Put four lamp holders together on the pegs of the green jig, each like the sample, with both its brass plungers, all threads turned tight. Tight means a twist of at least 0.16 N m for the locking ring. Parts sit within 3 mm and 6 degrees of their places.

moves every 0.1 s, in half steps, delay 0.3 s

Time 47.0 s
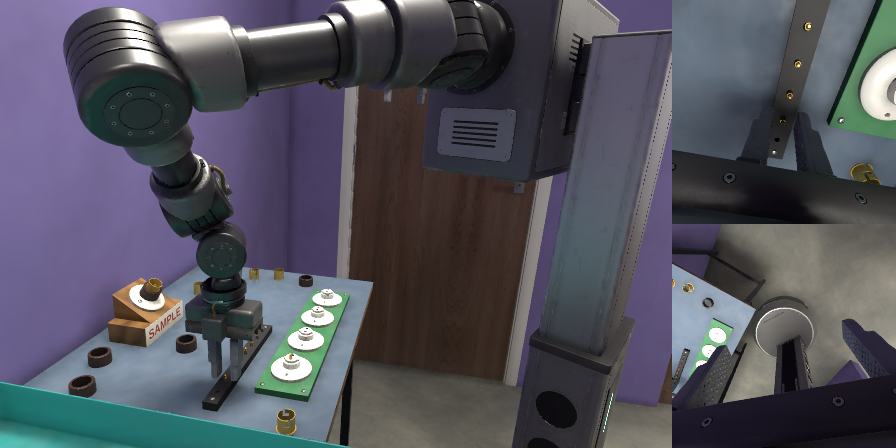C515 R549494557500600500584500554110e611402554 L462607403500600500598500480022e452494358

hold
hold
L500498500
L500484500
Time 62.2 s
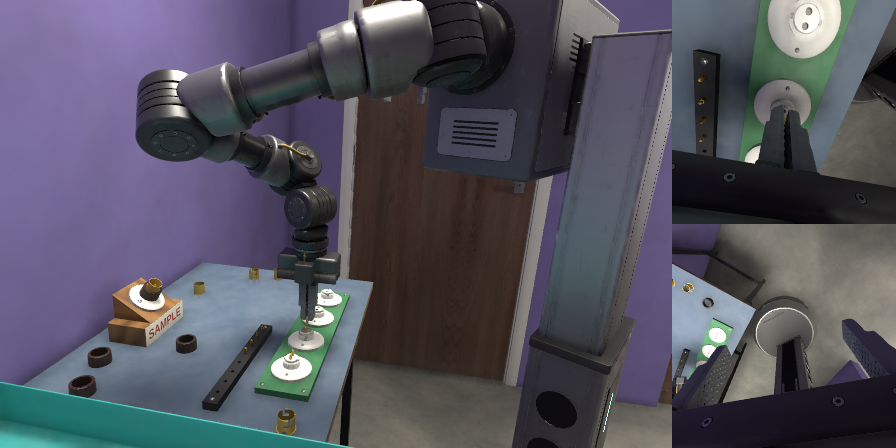C515 R549494557500600500584500554110e611402554 L493598437500600500598500480003e445505406

hold
L502502499
L502506499
L502510499
L500512500
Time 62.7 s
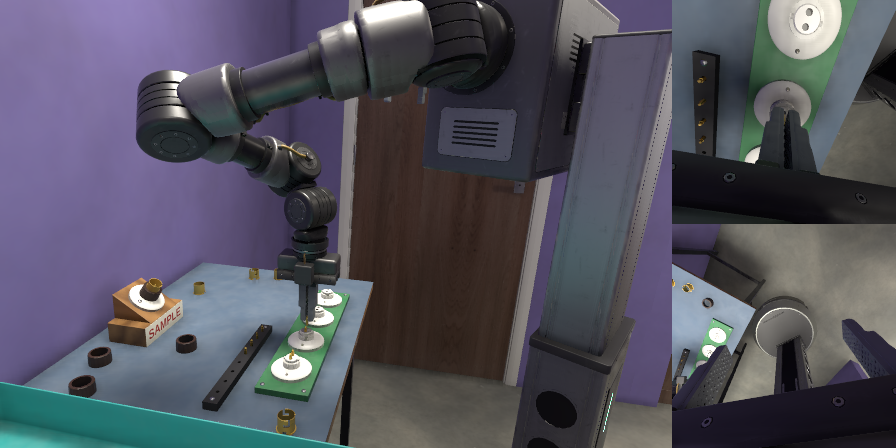C515 R549494557499600500584500554110e611402554 L493598437500600500598500480003e445505406

L500512500
L500512500
L500512500
L500508500
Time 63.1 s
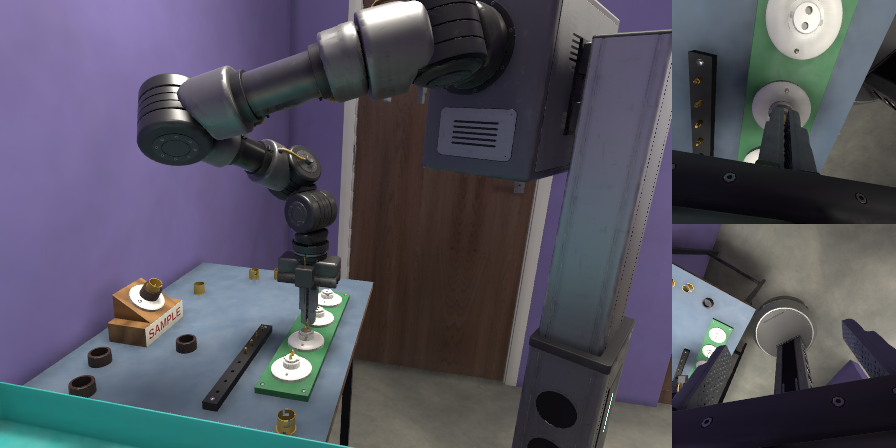C515 R549494557499600500584500554110e611402554 L493599437500600500598500480003e446506406

L500504500
hold
hold
L500500500500500500512
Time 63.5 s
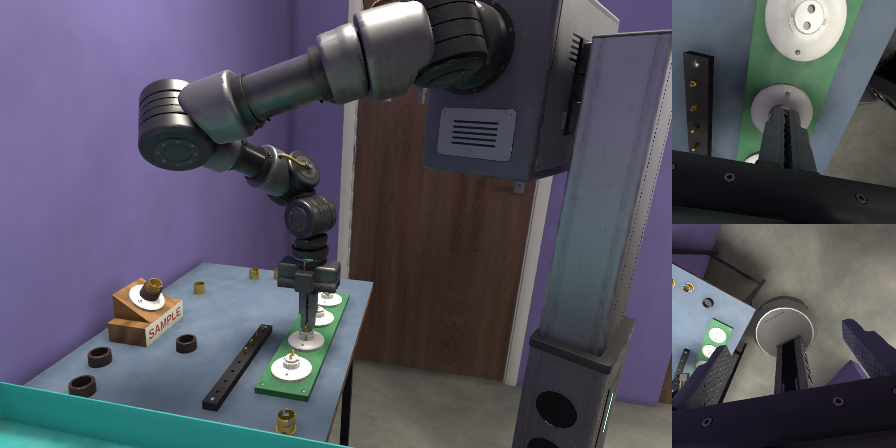C515 R549494557499600500584500554110e611402554 L493602437500600500598500480003e446508405

hold
hold
hold
hold
L500488500
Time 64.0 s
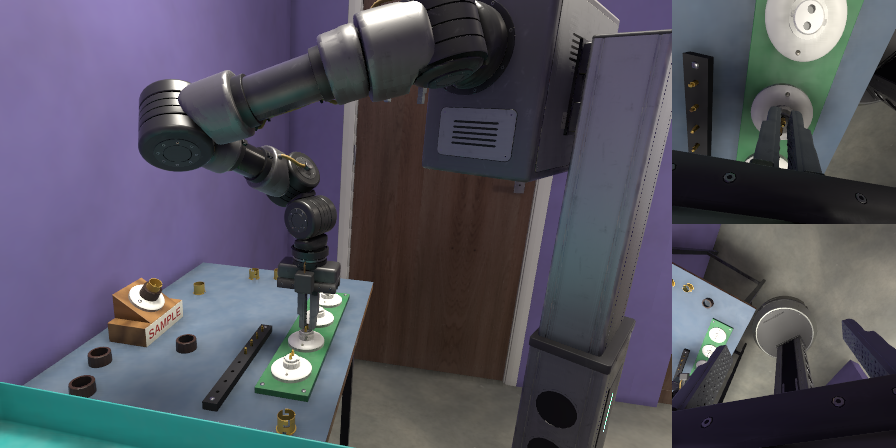C515 R549494557499600500584500554110e611402554 L493602437500600500598500480015e446508405

L499474498
L489466494
L472470486500500500507
L444480472e490462430
L418492457e493458398
